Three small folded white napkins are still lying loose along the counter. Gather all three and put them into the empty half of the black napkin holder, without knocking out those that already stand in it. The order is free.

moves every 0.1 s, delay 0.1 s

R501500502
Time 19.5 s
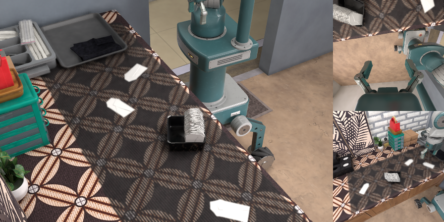C543 R518662531500600501460499592070

B500503500
B499512500
B497525500
B496538500
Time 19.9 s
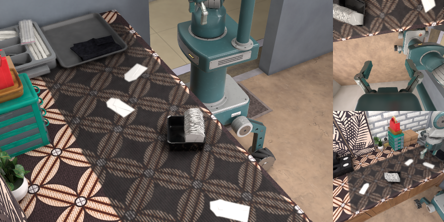C543 R520662528500600500460500592070

B495548500
B494556500
B493560500
R500499502 B493562501
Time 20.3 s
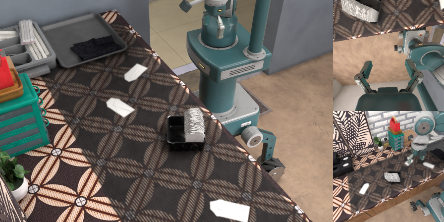C543 R533663505500600501460499592070

B493560501
B494558501
B495555500
B496548500
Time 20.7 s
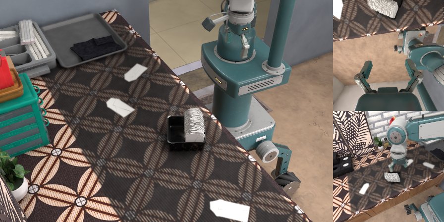C543 R544663485500600501460499592070

B496539500
B497529500
B498517500
hold
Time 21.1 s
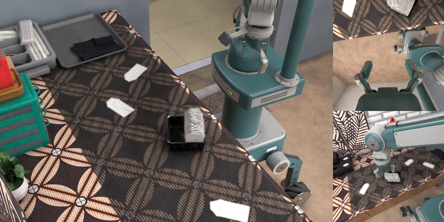C543 R553663470500600501460499592070

hold
hold
hold
hold
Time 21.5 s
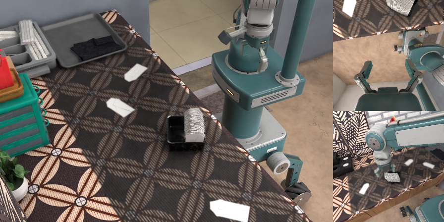C543 R552662472500600500460500592070

hold
hold
hold
hold
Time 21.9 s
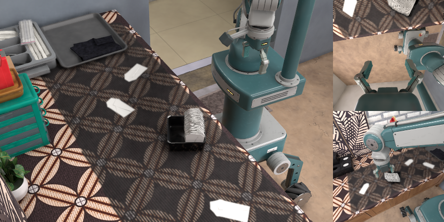C543 R553663470500600501460499592070

hold
R498507493500498500475
R496517483500494500500
R494526474500490500500
R493530470499487500500
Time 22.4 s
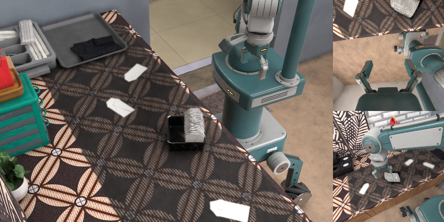C543 R551668465500600501454499589057

R492533468499485500500
R492533467499484500500
R492534467500484500500
R492534467500484500500
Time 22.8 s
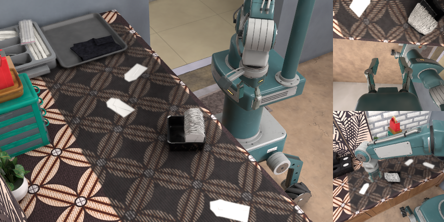C543 R548683450500600501435499576045

R492533467499484500500
R492533467499484500500
R492533467499484500500
R492533467499484500500
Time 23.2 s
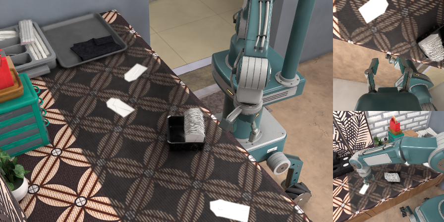C543 R545697437500600501420499560045

R492533467499485500500
R492533468499485500500
R493531469499485500500
R493529471499487500500
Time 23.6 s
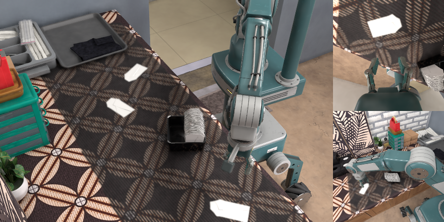C543 R541712422500600501408500540045

R494523477499492500500
R496516485499497501500
R498506493
R500500499499500500500
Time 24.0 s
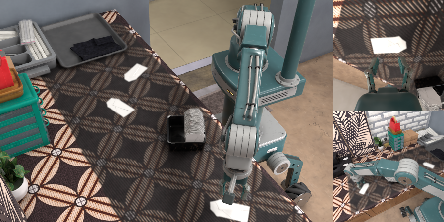C543 R539724410500600501404500527045

hold
hold
hold
hold
R501496501
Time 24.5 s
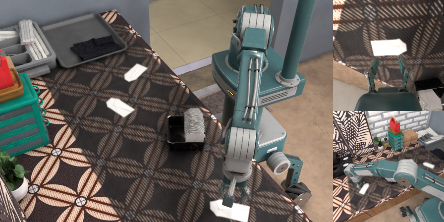C543 R539724410500600500404500527045

hold
hold
R501498502
hold
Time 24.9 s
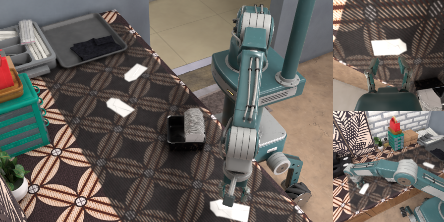C543 R539723410500600500404500527045

hold
R501506501
R501518501
R501526501
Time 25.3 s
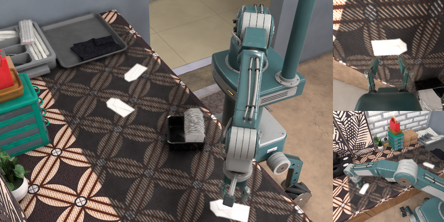C543 R539726410500600500404500527045

R501527501
R501523501
R500516501
R500508501
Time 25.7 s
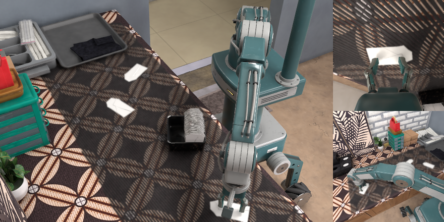C543 R539737410500600500404500527045

hold
hold
R501501502500500500490
R501500502500500500490
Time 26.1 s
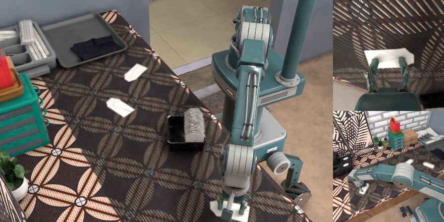C543 R539738410500600500404500527046

R501499501500500500490
R501500501500500500490
R501500502500500500490
R501500502500500499490
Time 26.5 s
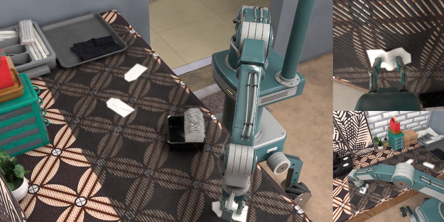C543 R539737410500600500404500527026

R501500502500500499490
R500499502500500500490
R501492502500500500492
R501483501500500500495
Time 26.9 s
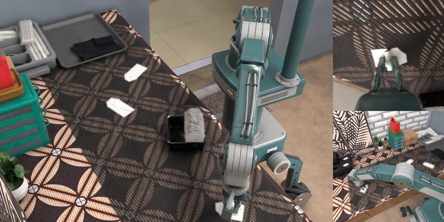C543 R539737410500600500404500527008

R501472501
R500466502
R500467502
R500474502
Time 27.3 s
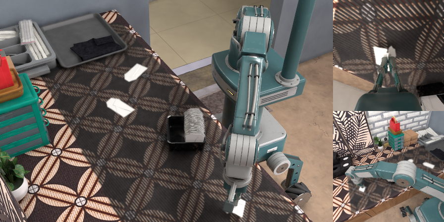C543 R539727410500600500404500527003

R501484501
hold
hold
hold
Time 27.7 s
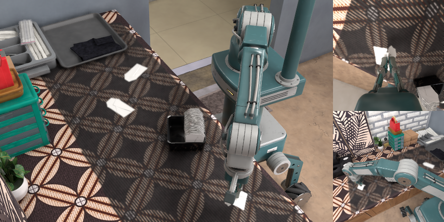C543 R539720410500600500404500527003

hold
hold
R500499502
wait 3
R496487509500504499500
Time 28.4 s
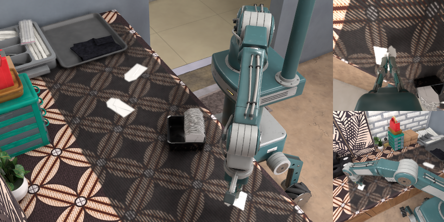C543 R539721410500600500404500527003

R492476517500509498500
R488469522500513497500
R487468524501516496500
R486468525501518495500
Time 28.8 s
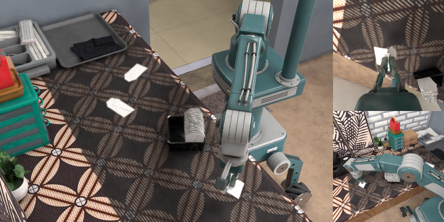C543 R535711417504600500409503542003

R485469525501518495500
R483472527502517496500
R481475529502517496500
R479479530502518495500
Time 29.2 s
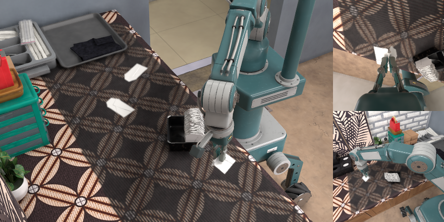C543 R529700427510600500422508562003

R477483530503518495500
R475489531503517496500
R474494532503517496500
R475499532504518496500
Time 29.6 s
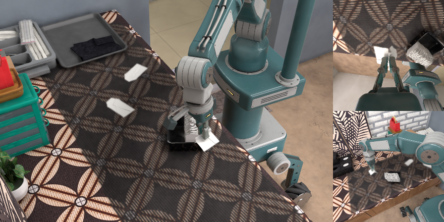C543 R517693441517599500445510583003

R476503532504517496500
R478508533504517495500
R481512534504517495500
R484517533505517496500
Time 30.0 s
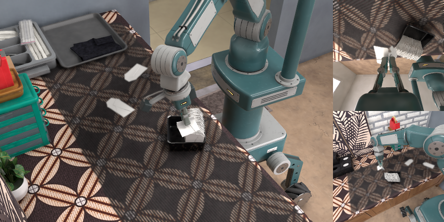C543 R506696455524597500470507595003

R488521532505517496500
R491524532505515497500
R493525531504513497500
R495523527
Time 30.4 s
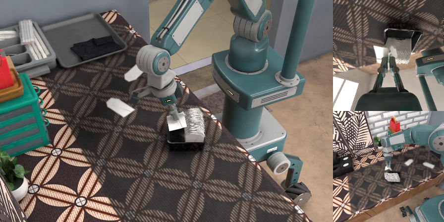C543 R501707469530595501494501600003

R497518521501502500500
R499509512
hold
hold
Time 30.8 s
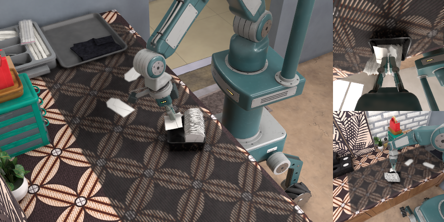C543 R500714476531595501498500600003

hold
hold
R503507502
R506517504499500500500
R507522504
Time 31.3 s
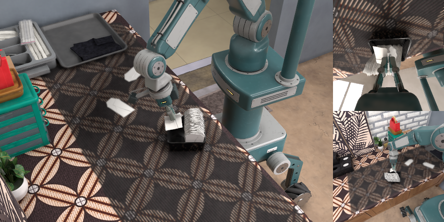C543 R501716477531595501498500600003

R506523504499500500500
R505524503
R503523502
R501518501499500500500
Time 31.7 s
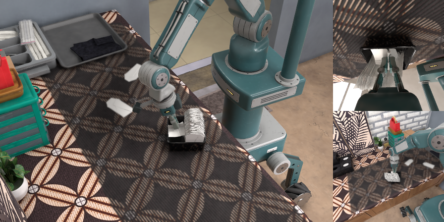C543 R503727478531595500498501600003

R501512501
R501505502
hold
R500498501
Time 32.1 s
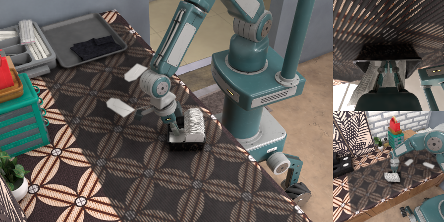C543 R503732478531595499498501600003

hold
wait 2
R500498501500500500540
R500495501500500500540
R497484502500500500540
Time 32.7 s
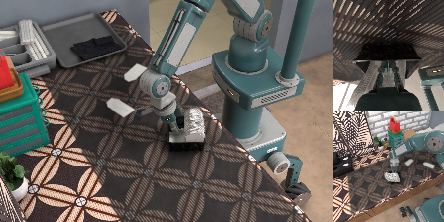C543 R503732478531595499498501600003

R493472504500501501534
R489463511
R485461520500502501500
R482470533501505503500
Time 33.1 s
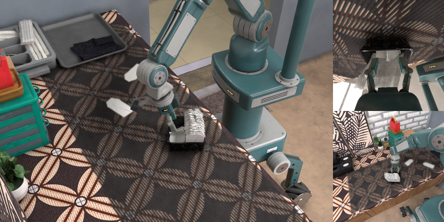C543 R500722480530595499499501600046

R480483545503508505500
R480490550503510505500
R480492551503510505500
R479494552503509506500
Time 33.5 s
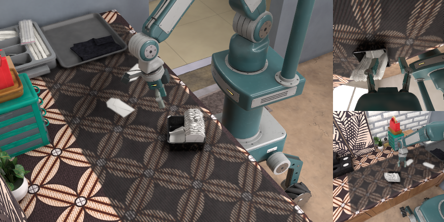C543 R492713497525597498510499599046

R479496552503509506500
R479498551502510506500
R479500552502510506500
R480503552502510506500
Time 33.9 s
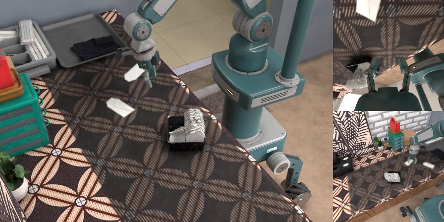C543 R482712519516599499525497597046

R480507551502510506500
R479511550502510506500
R480513550502510506500
R481516548501509505500
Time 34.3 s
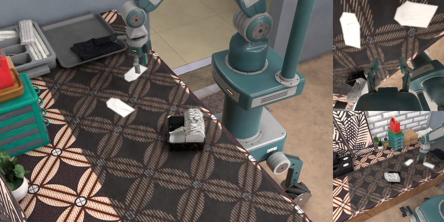C543 R472716544506600499541498591046

R482517544501508505500
R486515536501506504500
R491511526
R495506513
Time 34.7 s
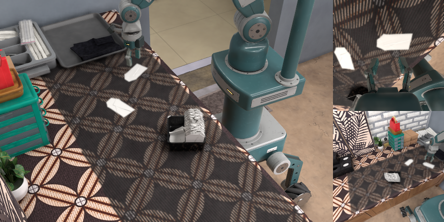C543 R465723561501600500551500586046

R499501504
hold
hold
hold
hold
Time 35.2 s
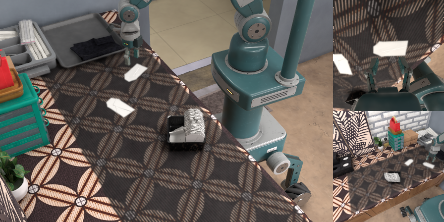C543 R464724563500600500551500586046

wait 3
R503509501
R505521502500499500500
R505526503
R503525502
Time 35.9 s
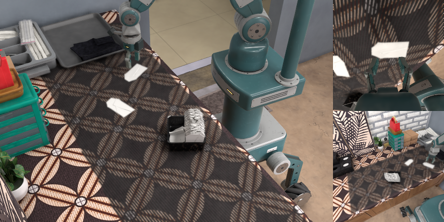C543 R465729563500600500550500587046

R502520501
R502514501500499500500
R501506501
hold
